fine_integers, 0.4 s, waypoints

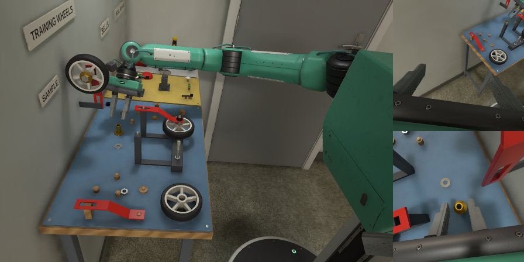R 725 -334 898, 13 55 -83, 98 -22 1, 31. L 378 316 1208, 71 -39 -59, -59 -79 -18, 110. Base. Camera 552 392 1413, -11 -79 -61, -99 4 13
72502,-33355,89799,-21057,-16861,-6588,3136,37769,31603,120775,25144,-9653,13529,11000,0,0,0

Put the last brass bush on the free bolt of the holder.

72409,-33337,85582,-21071,-16841,-6572,3136,37798,31591,120764,25142,-9656,13540,11000,1,-4,-3
